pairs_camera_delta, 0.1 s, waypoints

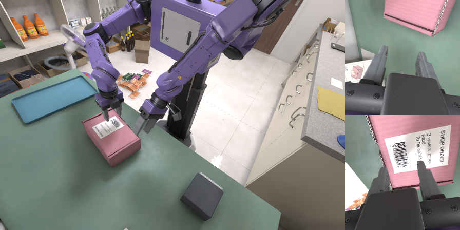R -265 -1 717, -15 67 73, -71 44 -55, 50. L -118 58 623, -52 80 30, 51 1 86, 50. Base. Camera 1502, 14 -65 -74

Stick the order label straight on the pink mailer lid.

R: position x=-50 y=-121 z=+12 rotation rx=+1.3 ry=+0.9 rz=-0.5 | L: position x=+12 y=-4 z=-10 rotation rx=-0.2 ry=-0.3 rz=-0.1 | base forward=+0 left=+0 turn_left=+0.0
